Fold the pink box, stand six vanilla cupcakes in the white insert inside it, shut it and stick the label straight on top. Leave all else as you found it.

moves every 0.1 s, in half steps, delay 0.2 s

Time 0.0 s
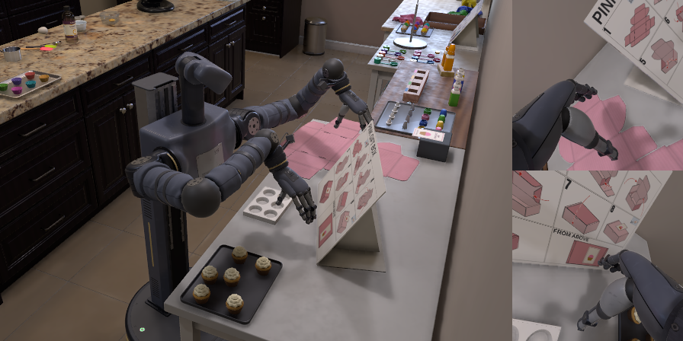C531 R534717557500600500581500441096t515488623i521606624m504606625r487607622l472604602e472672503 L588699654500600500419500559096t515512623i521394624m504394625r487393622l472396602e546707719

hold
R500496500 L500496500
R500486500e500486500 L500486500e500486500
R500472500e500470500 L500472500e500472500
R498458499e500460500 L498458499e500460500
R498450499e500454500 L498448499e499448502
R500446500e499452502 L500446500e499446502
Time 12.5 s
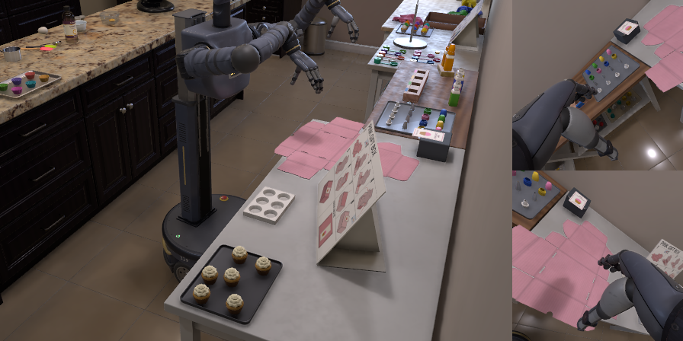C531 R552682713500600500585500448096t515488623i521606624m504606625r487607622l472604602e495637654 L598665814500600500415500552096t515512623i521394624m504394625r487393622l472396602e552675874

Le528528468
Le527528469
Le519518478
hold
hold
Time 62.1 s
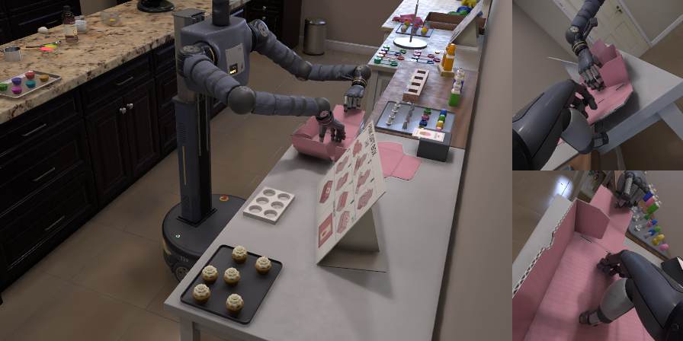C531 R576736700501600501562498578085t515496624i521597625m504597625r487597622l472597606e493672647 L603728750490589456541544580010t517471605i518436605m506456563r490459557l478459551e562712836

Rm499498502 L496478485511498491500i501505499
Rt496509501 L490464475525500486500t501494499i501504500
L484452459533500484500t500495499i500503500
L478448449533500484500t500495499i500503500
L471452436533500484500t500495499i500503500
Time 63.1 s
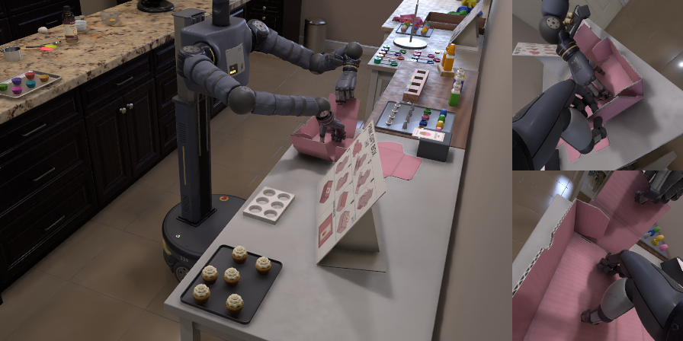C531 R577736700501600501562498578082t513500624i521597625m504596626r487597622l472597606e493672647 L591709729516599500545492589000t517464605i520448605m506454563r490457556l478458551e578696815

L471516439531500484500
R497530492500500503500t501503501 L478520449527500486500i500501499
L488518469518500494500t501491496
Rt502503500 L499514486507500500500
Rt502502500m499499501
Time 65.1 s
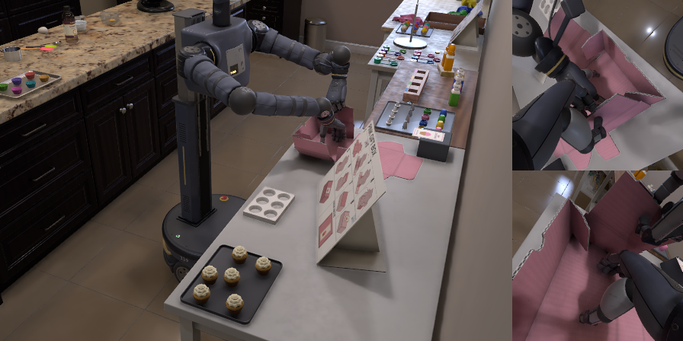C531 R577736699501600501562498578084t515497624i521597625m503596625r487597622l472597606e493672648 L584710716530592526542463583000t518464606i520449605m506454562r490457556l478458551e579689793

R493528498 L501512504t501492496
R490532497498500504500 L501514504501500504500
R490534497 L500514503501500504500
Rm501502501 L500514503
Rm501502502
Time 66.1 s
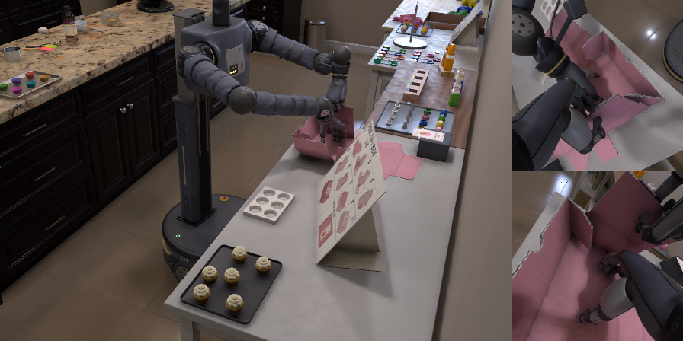C531 R577736699501600500563499578084t514498625i521597625m504596625r487597622l472597606e493672648 L584710717528593525542465584000t516464606i520449605m506454561r490457556l478458551e579689794

L509502511492502506500i500499500
L511492511490500507500i500499500
L514478512486500511500i500498500
Rt502499499 L517468512485498514500t500509500i498488502m500501505r500501504l500501503
L520468510485498514500t501509501i498489502m500502507
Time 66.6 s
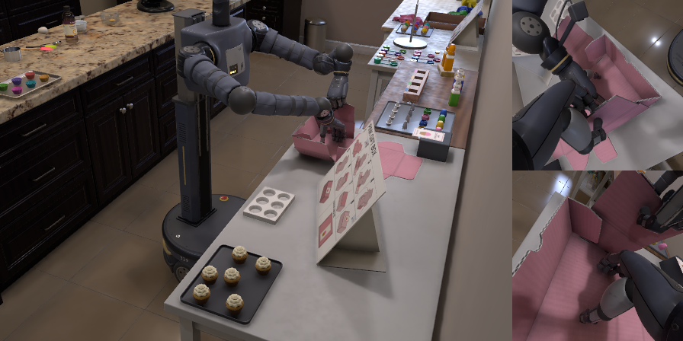C531 R577736699502600500563499578083t515498625i521597625m504596625r487597622l472597606e493672648 L585707719522596516545475586001t516467607i520447605m506454562r490457556l478458551e579691799

L537482499487500515500t501509500i498489502m500502507r500501503l501503504
R490534497m501504502 L566502484487500520500i499494501m500501507r500501505l501502503
L590518473489498521500t500506500i499491500m500500505l500500502
L601524468489498521500t499504499i499496500m500500504r500501505l500500502
L594536478488500517500t498506500i499492500
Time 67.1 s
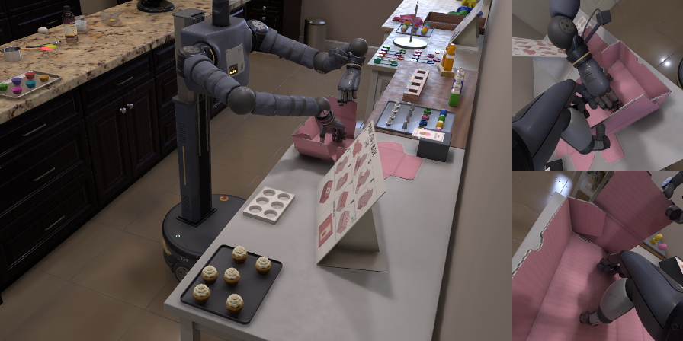C531 R577736699502600500563498578084t515498624i521597625m504597625r487597622l472597606e493672647 L595703719508600505546491588018t517477607i517433607m506457571r490459562l479461556e580690800

Rm501503501 L581552501484500512500t499503500i500497500l501501503
Rt502498501 L569568520482498509500i500495500r500500501l501500502
L562580531482498509500t501500500i500498500
L545584526485500507500t500499500l500500501
L526584518491500505500
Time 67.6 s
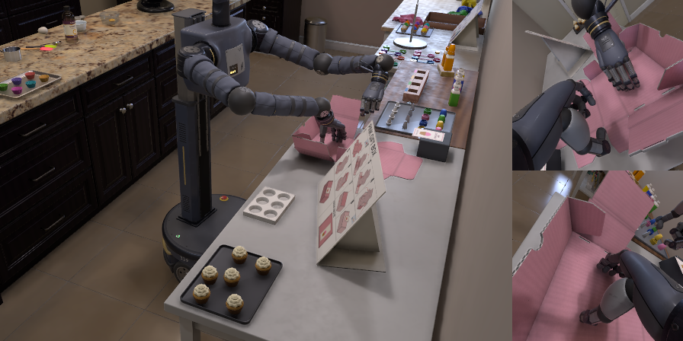C531 R577736699502600500563499578083t515498624i521597625m504597626r487597622l472597606e493672647 L615716718494599491545510589028t516483607i517425607m506457574r490460566l479461559e579689794

L510584510
L505582506498500501500
Rt502498499 L502562503
L503530500
Rm500504501
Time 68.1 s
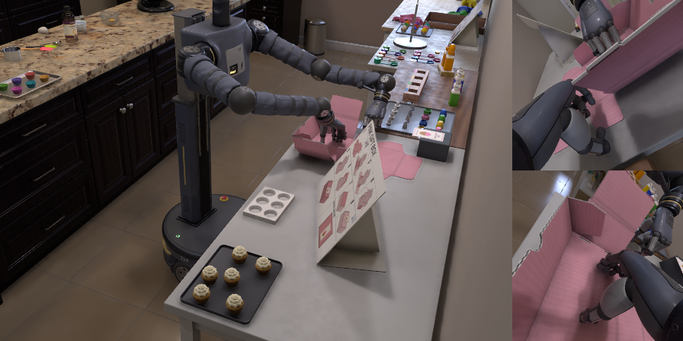C531 R577736699502600500563499578083t515498625i521597625m504596625r487597622l472597606e493672647 L620738722491598485545518588027t516482607i517424607m506457574r490460566l478461560e576697795

L503502498500500500500
Rt502497500
hold
L503508498500498500500
L504516495500496500500
L501518492500496500500
Rm501504501 L499512486
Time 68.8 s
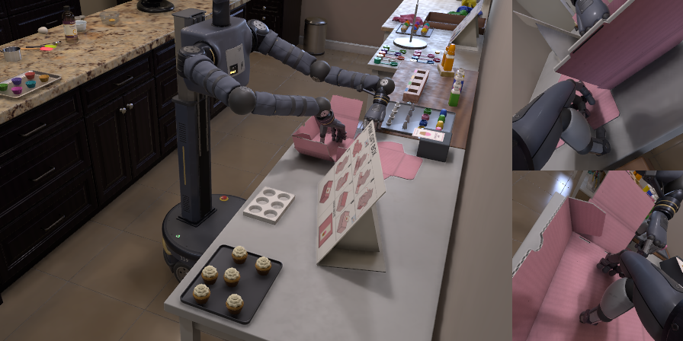C531 R577736699502600500563499578084t515498624i521597625m504596625r487597622l472597606e493672647 L620739722491598484544518588027t516482607i517424607m506457574r490460566l478461560e576698795

L494510482
Rt503497499 L493508480
L495504484
L496498488
L496488488497500502500t500499499
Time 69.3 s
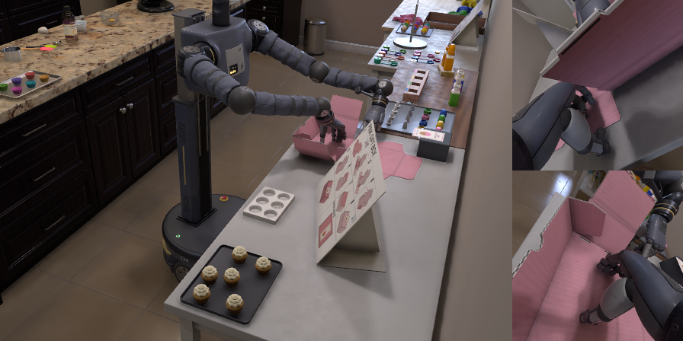C531 R577736699502600500563499578084t515498624i521597625m504596625r487597622l472597606e493672648 L619740720492598484543517589028t516483607i517424607m506457574r490460566l478461560e575699794

Rt503498500 L495474484494500505500
L491464479491500505500t501497498
L488458471489502506500
Rt501500501m501507502 L486466473489502506500t501496498e502494499
L488478474491502505500
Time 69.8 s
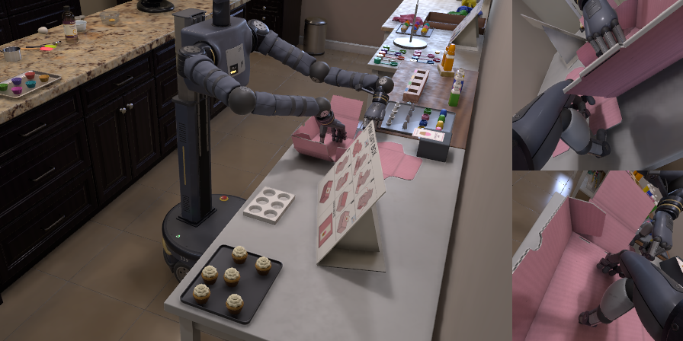C531 R577736699502600500563499578085t516496624i521597625m504595625r487597622l472597606e493672647 L618734717490597480542522588029t515485607i517424607m506457574r490460566l478461560e576698794

Rm501508502 L500502497492500506500
L515526526490500507500t502498499
Rt499500500m501508501 L524548537490500507500
Rm501508501 L519558528492500503500t501501500
L511546511t500502501
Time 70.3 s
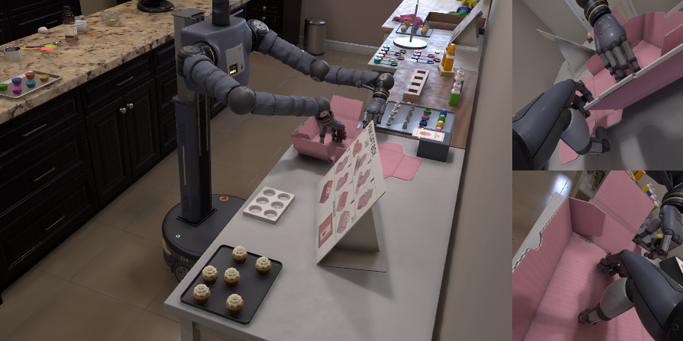C531 R577736699502600500563498578084t517497625i521597625m504595626r487597622l472597606e493672647 L618730717486595473541531586025t516481606i517424607m506457574r490460566l478461560e576698796

L505524504498500501500t499502501
R494536499
Rt498499499 Lt499501500
Rm500509500
L504506492498500501500
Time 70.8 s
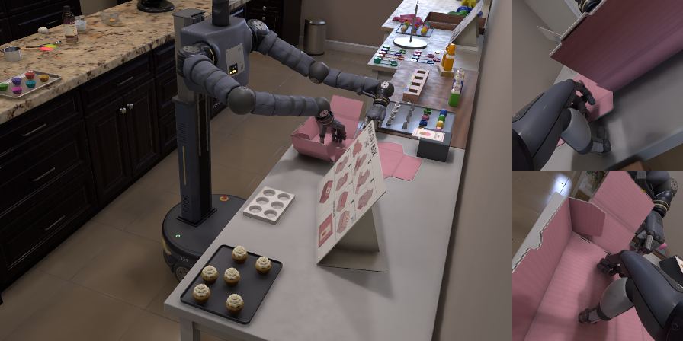C531 R577736699502600500563499578084t517497625i521597625m504595626r487597622l472597606e493672647 L619738721485594469541535584027t516482606i517424607m506457574r490460566l478461560e575700796

R493534498 L497506480495502504500t500502500
Rt497500500 L492504473492502506500
L491504472492502506500
R494534499t497500500m501509501 L492498473491502505500
L495484476489502506500
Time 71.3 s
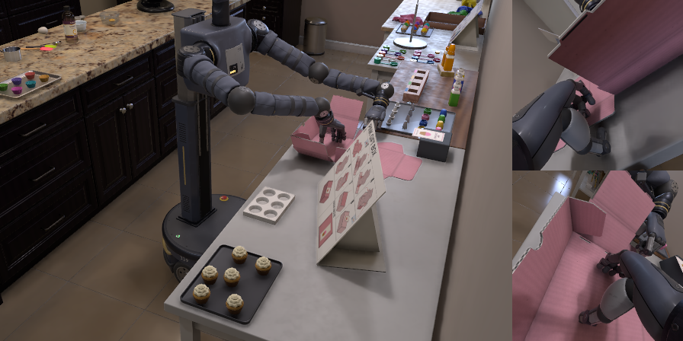C531 R577736699502600500563499578084t516497624i521597625m504596625r487597622l472597606e493672647 L618738718483592466540538583028t516483607i517424607m506457574r490460566l478461560e574700793

Rm501510501 L492472473
L487462467502500499500t500499500
L481466456511500494500
L478474449517500492500
Rt496500500 L475486444521500491500
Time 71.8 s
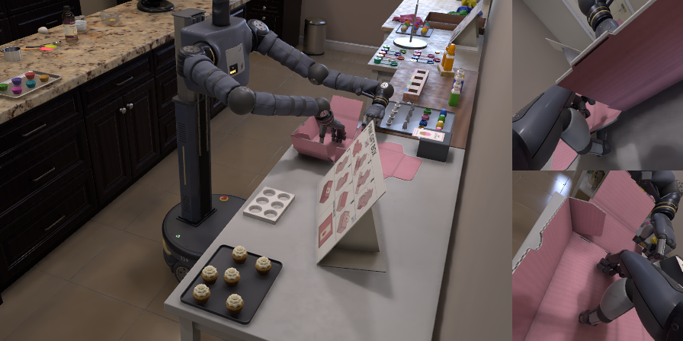C531 R577736699502600500563499577084t516497624i521597625m504596625r487597622l472597606e493672647 L615732712481591462541542581028t516484607i517424607m506457574r490460566l478461560e574700792

L473500442524500489500
L475514444524500489500
L477528447521500489500
Rt496500500m501510501 L483538458518500491500t500499499
L488544471515500493500
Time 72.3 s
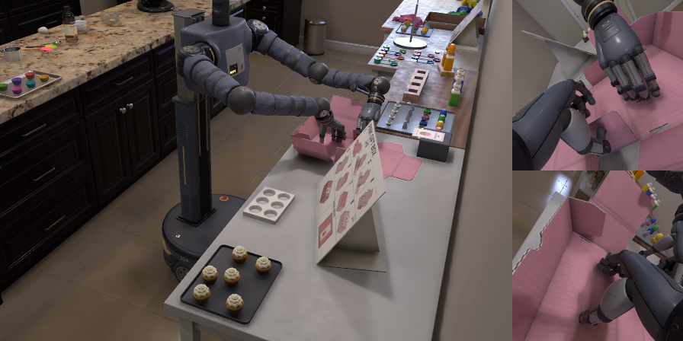C531 R577736699502600500563499577084t516497624i521597625m504596625r487597622l472597606e493672647 L607730697491598482544520588028t516483607i517424607m506457574r490460566l478461560e573696781

Rm501510501 L497544482512500493500
L501538492511500494500
L505524496
L504514499t499501500
Rt496500500 L504512499
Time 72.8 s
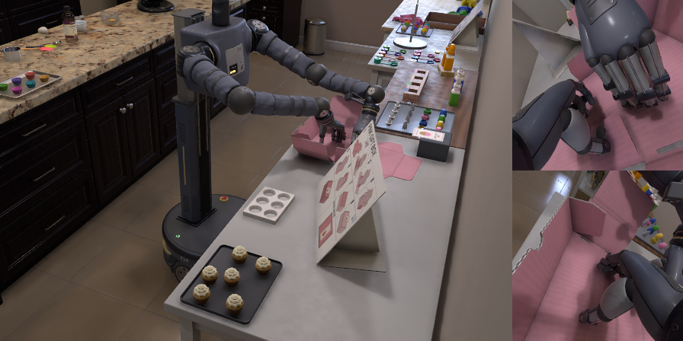C531 R577736699502600500563499577084t516498625i521597625m504596625r487597622l472597606e493672647 L604739692497600494545507589027t516482606i517424607m506457574r490460566l478461560e570695775

Rt496500500 L506512498501500502500
L506512498t500502500
Rm501505501
L518496507498496491500e512506529
Rm501504501 L537472522496492478500t500502500
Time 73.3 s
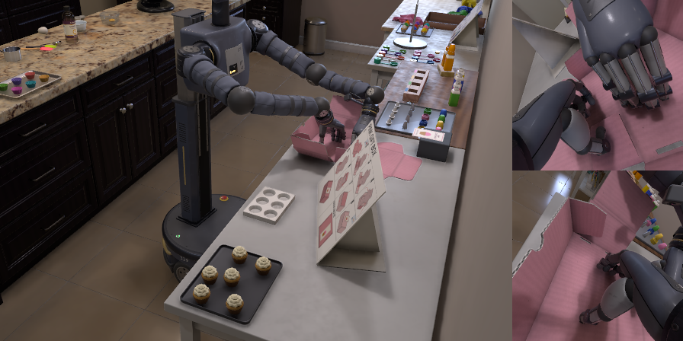C531 R577736699502600500563499577086t515497625i521597625m504600625r487597622l472597606e493672647 L604739692498600495545505589027t516482606i517424607m506457574r490460566l478461560e570694774

Rm501503501 L546460537490494470500
Rm501502501 L545472546487502467500
L542488551486508468500t501500500
Rm501501501 L540494552486510468500
L530500540490508477500
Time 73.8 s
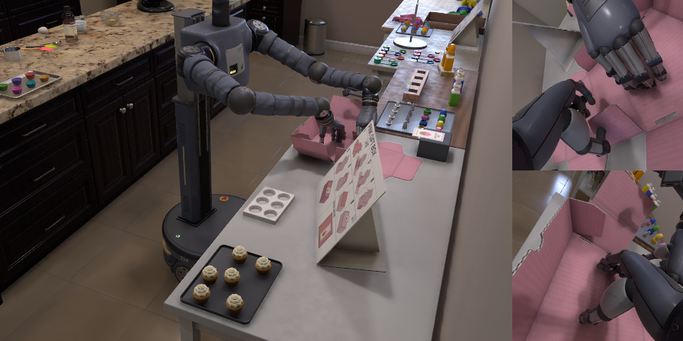C531 R577736699502600500563499577086t515497625i521597625m504600625r487597622l472597606e493672647 L612732699518598489543502590028t516483607i516424607m506457574r490460566l478461560e574697788

Rm501500501 L516502518497504490500
Rt497502499
Rm501500501 Lt500499500i500501500
Rm501499502 L505504496500500500500t500495500i500505500
Rt497503500 Lt500495500
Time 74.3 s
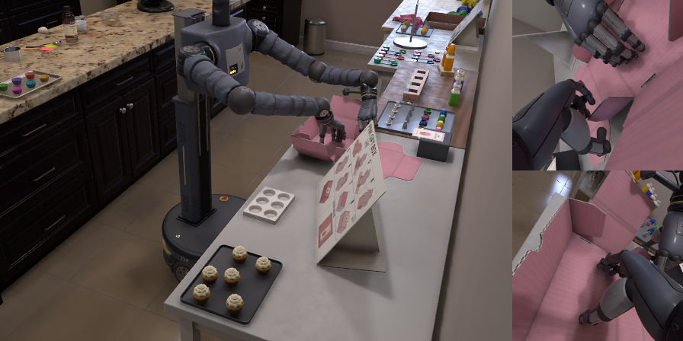C531 R577736699502600500563499577087t515496624i521597625m504599625r487597622l472597606e493672647 L619730707534592481548500588028t517483607i517424607m506457574r490460566l478461560e575701800

Rm500497502 Lt500495500i500505500
Rt497503501 Li500505500
Rm500496502 L503506498i500505501
Rt497504501 Li500505500
Rm501496502 Lt501497500i501505500
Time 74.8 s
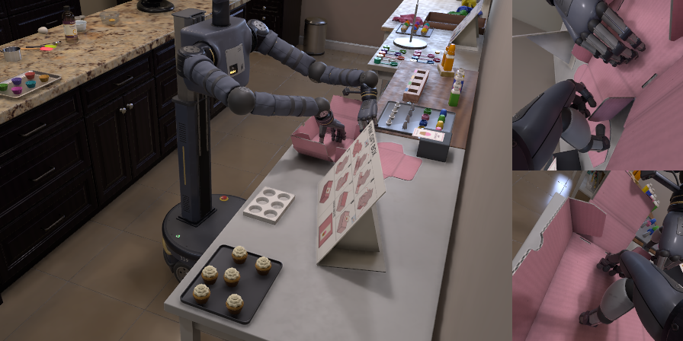C531 R577736699502600501563498578087t515496624i521597625m504599625r487597622l472597606e493672647 L619730707534592481548500588018t517477607i517431607m506457574r490460566l478461560e575701800

Rm501495502 Lt501496500i501505500
Rt497505501 Lt501496500i501505500
Lt500496500i500505500
Rt497506501m501494502 Lt500496500i500505500
Rm501494501 Lt500496500i500505500
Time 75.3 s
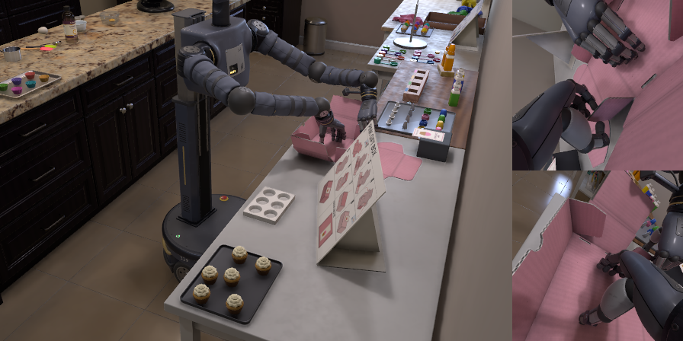C531 R577736699502600501563498578087t515496624i521597625m504599625r487597622l472597606e493672647 L618730707534592481548500588011t517473607i518438608m506457574r490460566l478461560e575701800

Lt500496500i501505500
Rt497507500m501493501 Lt500496500i501505500
Lt500496499i501505499
Lt500496499
Rt497508501m501492502 Lt500496500
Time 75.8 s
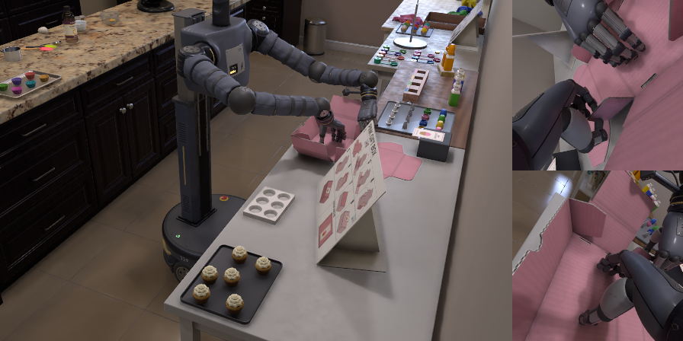C531 R577736700502600500563499578087t515495624i521597625m504598625r487597622l472597606e493672647 L619731707534592481548500588001t517467607i519445608m506457574r490460566l478461560e575701800

Rt497509501 Lt500499499i500502499
Rm501491502 Lt501493495i501508495m500500498r500500498l501499498
Lt502487491i503513491m500500497r500500497
Rt497510502m501490502 Lt502485491i502514490m500500497l501499497
L504504499t502483490i501515489m500500497r500500497
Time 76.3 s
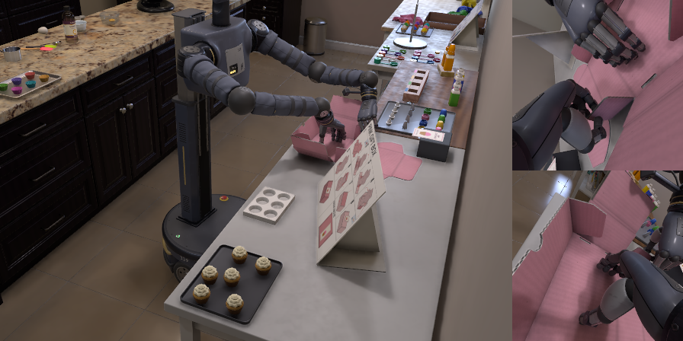C531 R577736699502600501563498578087t515495624i521597625m504599625r487597622l472597606e493672647 L619730707534592481548500588000t518464606i522449607m506456573r490460565l479461558e575701800

Rt497510502m501489502 Lt502483491m500500497r500500497l501500498
Rt497511501 Lm500500497r500500497l500500498
Lm500500497r500500497l500500498
Rm501488501 L503502498
L496496495i503515489m500500497r500499497l500499498
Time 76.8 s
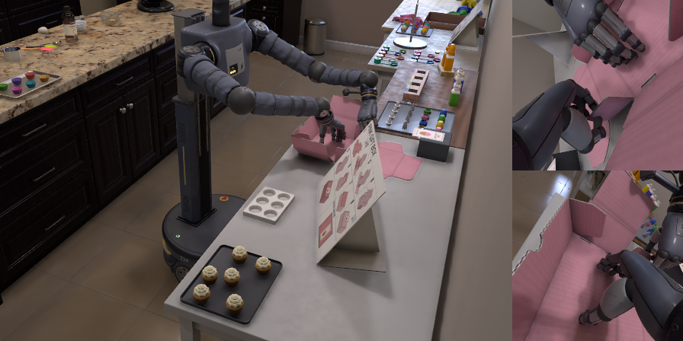C531 R577736699502600501563498578087t515496624i521597625m504598625r487597622l472597606e493672647 L618731707534592481548500588000t517464606i520450607m506455570r490460561l479460555e575701800

Rt497512501 L486488495
Rm501487501 L478482501m500500497r500499498l500499498
L471480512
L465480520i504516487m500500497r500499499l500499498
Rm500488501 L459486522
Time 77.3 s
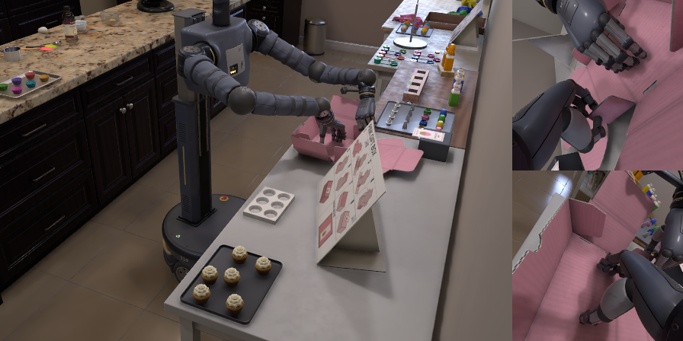C531 R577736700502600500563499578085t514497624i521597625m504597625r487597622l472597606e493672647 L616728707534592481548500588000t517463606i519449608m506455566r490459558l478459552e575701801

Rt498512501 L457494523
L454502523r499499499
Rt499511501 L454510523
L457518523
Rt500510501m499494502 L462524519
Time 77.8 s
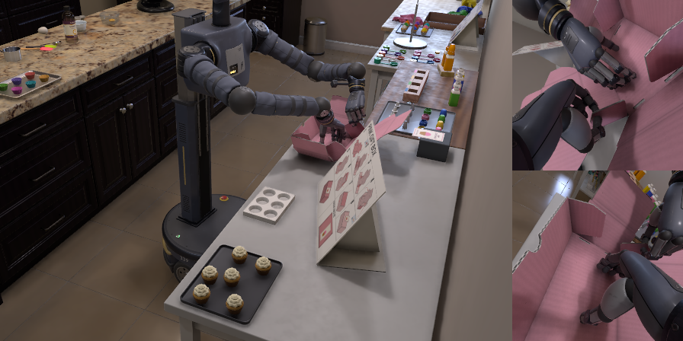C531 R577736700501600500563499578082t513498624i521597625m505593625r487597622l472597606e493672647 L604723714535592481548500588000t517463606i519449608m506455563r490458556l478458551e574704812

Rt501510501m499496502 L468528517
Rm499497502 L477528513
Rt502509501m499498502 L485526509
Rm499499502 L492520503
R496534495499500506500m499500502
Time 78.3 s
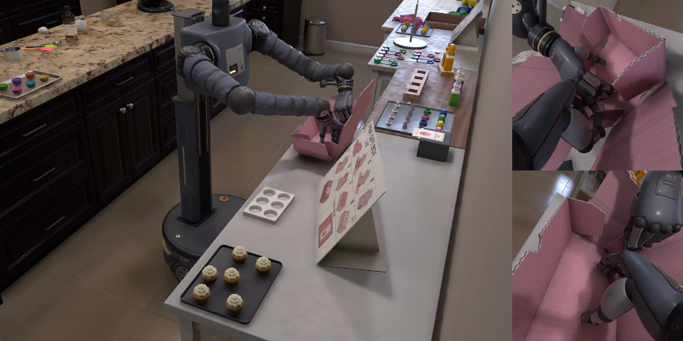C531 R577736699502600500562499578080t513499624i521597625m504591625r487597622l472597606e493672647 L595727718535592481548500588000t517463606i519449608m506455563r489457556l478458550e571707818

Rt503508501m500501502
Rm500502502
R495528494m499503502
R494502492t504507501m499504502
R493470488t504505501m499504502e494474492
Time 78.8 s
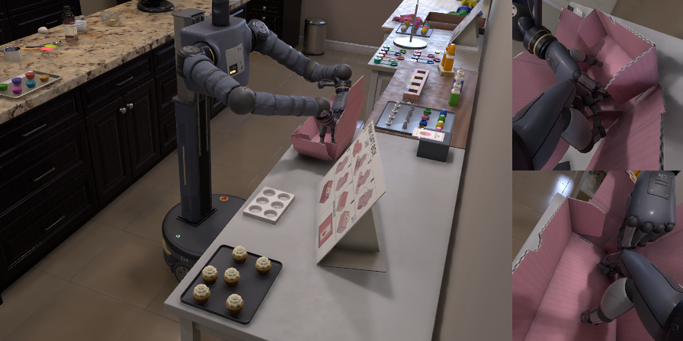C531 R577736699501600500562499578080t513499624i521597625m504592625r487597622l472597606e493672648 L594728719535592481548500588000t517463606i519449608m506455563r489457556l478458550e571708819

R491432479t501498500m500503501e486454485
R486404473500502500500t499493499m500501499 Le501496502
R480396470503508498500t498493499m501500498 Lt503485492
R477396467505512496500
R470416460506514495500
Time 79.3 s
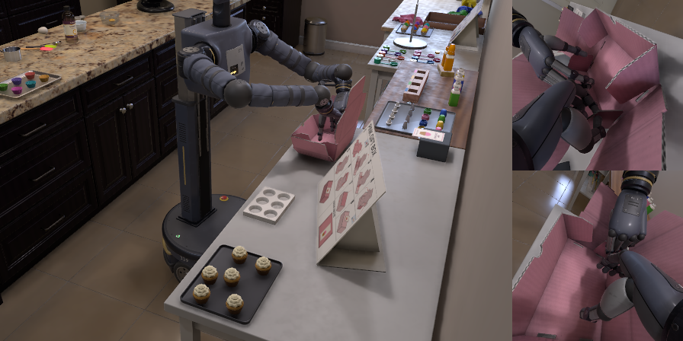C531 R574721694500600500563500578081t516501625i521597625m503597626r487597622l472597606e489664644 L594728719535592481548500588000t517463606i519449608m506455563r489457556l478458550e571708819

R462436451506516495500
R453460435505514496500
R446474420505512496500e417492471
R440482412505512496500
R438484409505512496500
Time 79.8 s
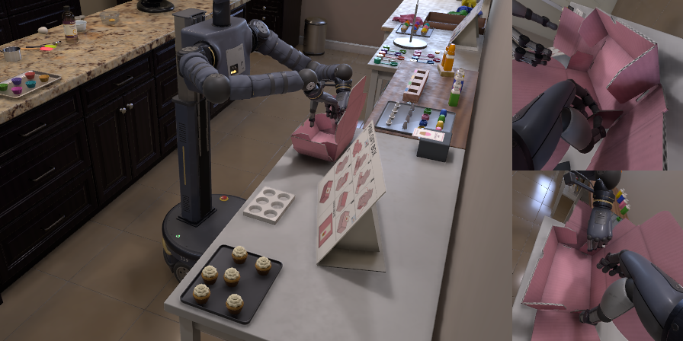C531 R563703681505600504573493568084t515498624i521597625m504596625r487597622l472597606e473657636 L594728719534592480548501588000t517463606i519449608m506455563r489457556l478458550e571707819

R438486409503512498500
R437492412505512496500
R440500422505516494500e411506495
R444512434507522490500 Lt502485492i504517486
R447526445507528487500
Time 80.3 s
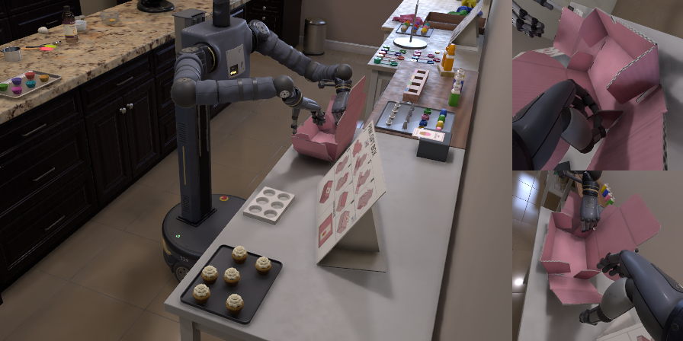C531 R547699658511599508580486559084t515498624i521597625m504596625r487597622l472597606e448659631 L594728719534592480548501588000t517463606i519449608m506455563r489457556l478458550e571707819

R451542452509532485500
R460550460509532483500
R470560470507532482500
R488574497506526485500
R502576519505518486500
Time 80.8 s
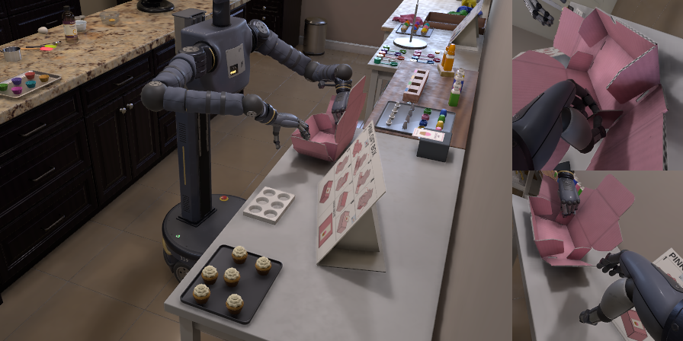C531 R533709644529595510590469531084t515498624i521597625m504596625r487597622l472597606e420664634 L594728719535592481548501588000t518463606i519449608m506455563r489457556l478458550e571707819

R506548518502510493500
R505516506
hold
hold
hold
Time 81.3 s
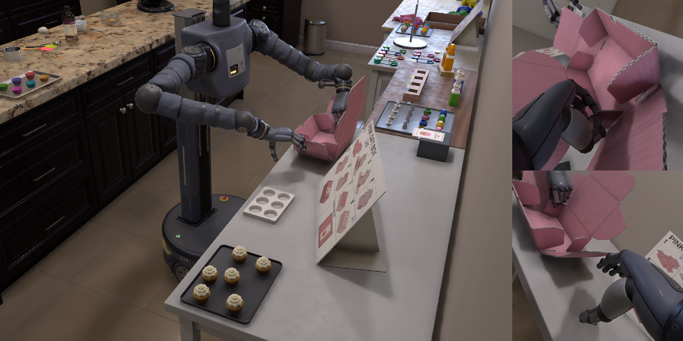C531 R534720647535593509590463522084t515498624i521597625m504596625r487597622l472597606e419666634 L594728719535592481548501588000t518463606i519449608m506455563r489457556l478458550e571707819

hold
R503502498
hold
R503502498
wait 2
R502500503
R508494517499506498500
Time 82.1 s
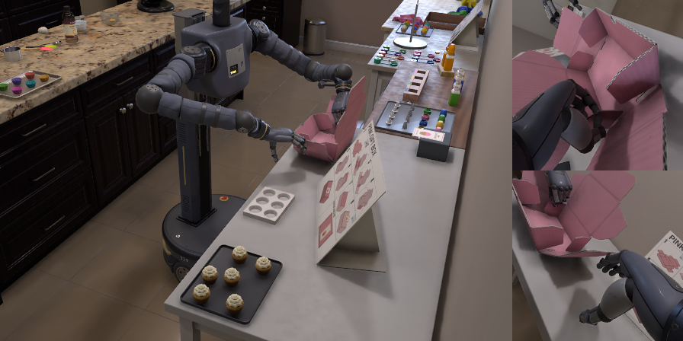C531 R534720646535593509590464523084t515498624i521597625m504596625r487597622l472597606e419666634 L594728719535592481548501588000t518463606i519449608m506455563r489457556l478458550e571707819

R516488533496510498500
R520482543495512496500
R521480547496512495500
R519480548493514498500
R519480548489516499500
